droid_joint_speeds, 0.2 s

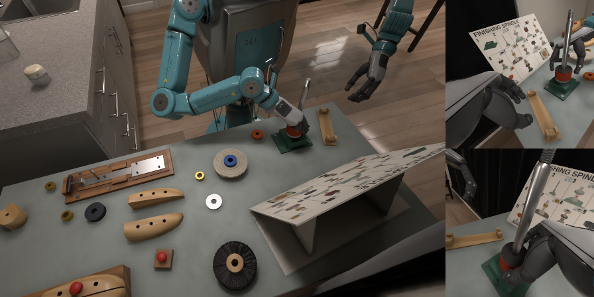R joints 49 36 -46 123 43 -70 56, 484 -55 87, -10 45 -89, 97 26 2, 42, tips 15 7 124, 15 85 126, 6 43 72. L joints 100 66 -97 119 88 -38 35, 482 162 131, -20 -41 -89, -90 44 0, 33, tips 15 -23 124, 23 -71 125, 7 -71 125. Torso joints 210. Base. Camera 865 -467 661, -56 22 -80, 43 90 -5

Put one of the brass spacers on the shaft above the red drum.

[0.04, 0.34, 0.23, 0.02, 0.46, 0.08, -0.24, 0.65, 0.000, 0.032, 0.000, 0.000, -0.036, 0.000, 0.000, -0.002, 0.009, 0.00, 0.00, 0.00, 0.00, 0.00, 0.00, 0.00, 0.65, 0.000, 0.000, 0.000, 0.000, 0.000, 0.000, 0.000, 0.000, 0.000, 0.000, 0.000, 0.000, 0.00]
